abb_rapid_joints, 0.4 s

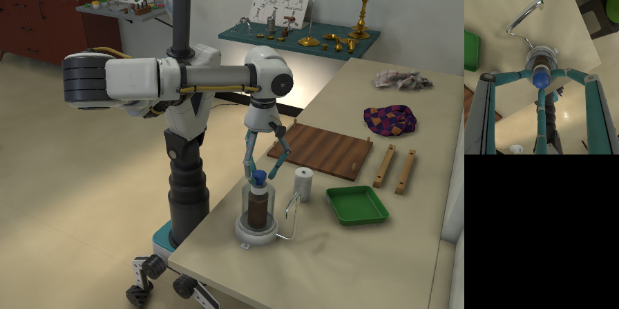R joints -31 126 50 115 -62 84 20, 425 -207 199, 0 0 -100, -87 -49 0, 43, tips 0 -28 200, 24 14 200, -24 14 199. Torso joints 263. Camera 824 -939 806, -46 70 -55, 83 55 0
MoveAbsJ [-30.8,126.4,50.3,115.3,-61.9,84.1,19.9], vmax, fine, tool0;
g_MoveTo 43.4;
Set_thumb [0.0,-28.4,199.6];
Set_index [24.3,14.2,199.7];
Set_middle [-24.0,14.0,199.3];
Set_torso [262.9];

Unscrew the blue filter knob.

MoveAbsJ [-24.6,129.3,42.5,115.7,-58.9,80.1,73.4], vmax, fine, tool0;
g_MoveTo 43.3;
Set_thumb [0.0,-28.5,199.6];
Set_index [24.4,14.3,199.6];
Set_middle [-23.9,13.5,199.2];
Set_torso [261.9];
